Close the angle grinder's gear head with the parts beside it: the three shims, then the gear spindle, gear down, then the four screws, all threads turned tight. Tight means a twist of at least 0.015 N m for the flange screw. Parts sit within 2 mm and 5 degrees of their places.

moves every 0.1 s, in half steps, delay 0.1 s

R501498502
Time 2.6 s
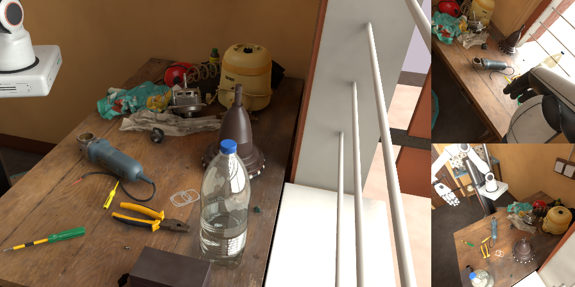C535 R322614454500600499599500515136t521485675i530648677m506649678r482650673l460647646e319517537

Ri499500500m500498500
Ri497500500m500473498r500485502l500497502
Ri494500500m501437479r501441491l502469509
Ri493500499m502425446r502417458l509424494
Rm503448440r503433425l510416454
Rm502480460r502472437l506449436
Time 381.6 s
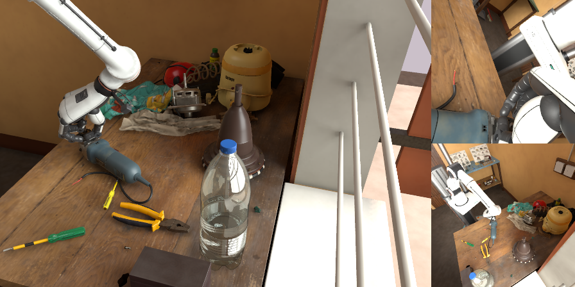C535 R406672501493596528402500478000t524556655i526577657m509562605r486557593l470555584e368538481

R496498499500570498500t502506497i501495498m500500495r500500496l501501496
R496498499502566499500m500500495r500500496l501501496
R498498500502540500500m500500496r500500496
R499498498502514500500m500500496r500501496l500501497
Rt501507497m500500496r500501496l500501497
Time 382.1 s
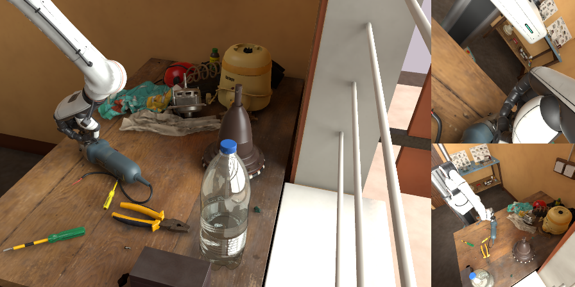C535 R406672501508596527404500529000t524556655i527577656m509561597r486557586l470557578e364534474

Rm500500496r499501496l500501497
Rt501505498i500497498
R498498500500498498500t500501499i500499499m500500501r500500501l500500501
R498498500500492498500t500499500i500501500m500500503r501500503
R500498500500468500500t500498500i500501500
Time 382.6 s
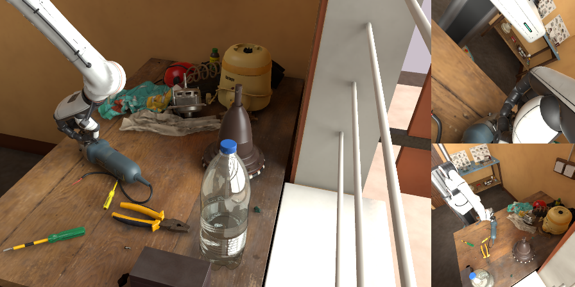C535 R406672501508596528404500528000t524556655i526577656m509561593r486558583l469558575e364534475

R500500498500444500500t500497500i500502500r500500501
R502500499500432500500t500498500i500502500m500500503r499499503l500500502
R502500500500430502500m500500506r499498504l500499502
R502500500498428501500m500500507r500498504l500499502
R502500500498434500500m499501506r500500503l500499502
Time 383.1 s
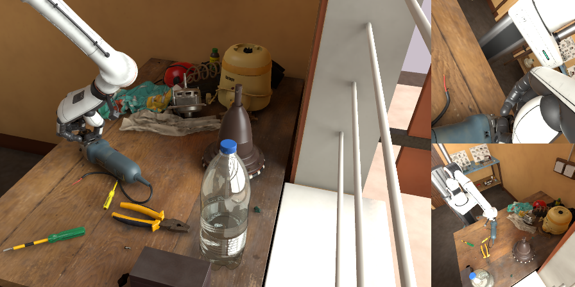C535 R406672501492595529404500473000t524553655i526580657m509561600r486556588l469557578e368539484

R500498500498460500500m499500503r500500503l500500502
Rm500501502l500500502
R498500500m500500502r500501502l500500502
Rr500501502l500500502
R498498500500500500500m500500501l501500502
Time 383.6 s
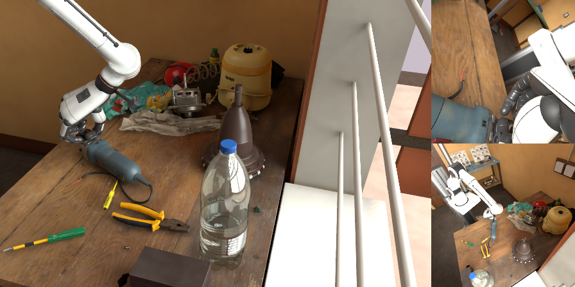C535 R406672501486596525413500451000t524553655i526580657m509561605r486556592l469557581e368540487

Rl501500502
Rt500505500i500495500r500500501l501499502
R498500500500502500500
R496500499500518500500t500505500i500495500l500499501
R496498499500544500500t500500499i500498499
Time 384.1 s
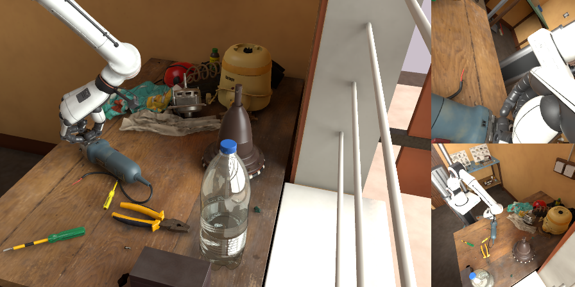C535 R406672501486596525412500452000t524556655i526578657m509561605r486557594l470556584e368540486

R495500497500560500500t501502498i501496498m500500498r500501498l500500499
R496500499500564498500t501505497i501495497m500499495r500500496l501501496
R496498499500566498500t502506497i501495497r500500496
R496498499502566499500m500500495r500500496l501501496
R497498497502552500500i501495497m500500495r500500496l501501497
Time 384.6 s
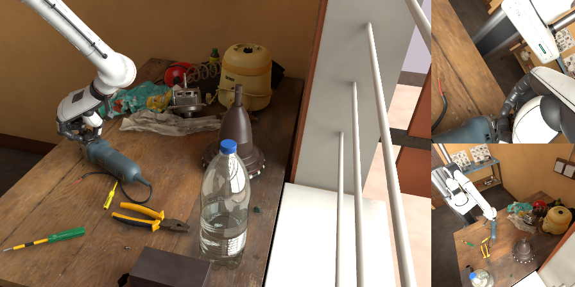C535 R406672501503596528400500509000t524555655i526577657m509561601r486557590l470556581e365536477

R499498498502524500500m500500496r500500496l500501497
Rm500500496r499501496l500501497
Rt501506497i500495498m500500496r499501496l500501497
Rt501504498i500497499m500500496r500501496l500501497
Rt501503498i500498499m500502498r500502498
